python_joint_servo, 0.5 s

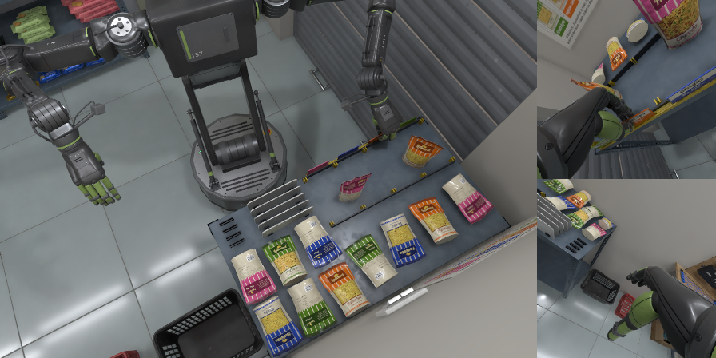R joints 73 93 -58 121 88 -68 19, 401 -379 245, -1 1 -100, 98 19 -1, 96, tips 15 -12 123, 21 106 124, 4 106 125, -13 107 122, -28 104 102. L joints 69 87 -93 113 39 -50 59, 423 464 43, -2 15 -99, -97 -22 -1, 0, tips 15 -39 124, 24 -52 125, 6 -54 125, -10 -41 61, -21 -40 56. Torso joints 464. Base. Camera 919 -42 1170, -38 8 -92, 30 95 -4
right.servo_j([1.281, 1.620, -1.012, 2.109, 1.529, -1.185, 0.334])
right.gripper.move(0.096)
right.move_thumb(0.015, -0.012, 0.123)
right.move_index(0.021, 0.106, 0.124)
right.move_middle(0.004, 0.106, 0.125)
right.move_ring(-0.013, 0.107, 0.122)
right.move_little(-0.028, 0.104, 0.102)
left.servo_j([1.202, 1.519, -1.624, 1.970, 0.679, -0.871, 1.037])
left.gripper.move(0.000)
left.move_thumb(0.015, -0.039, 0.124)
left.move_index(0.024, -0.052, 0.125)
left.move_middle(0.006, -0.054, 0.125)
left.move_ring(-0.010, -0.041, 0.061)
left.move_little(-0.021, -0.040, 0.056)
torso.move(0.464)
base.move(0.000, 0.000, 0.000)

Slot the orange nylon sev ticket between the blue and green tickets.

left.servo_j([1.175, 1.542, -1.633, 1.908, 0.785, -0.705, 1.007])
left.move_thumb(0.015, -0.043, 0.123)
left.move_index(0.023, -0.050, 0.124)
left.move_middle(0.006, -0.052, 0.124)
left.move_ring(-0.010, -0.040, 0.061)
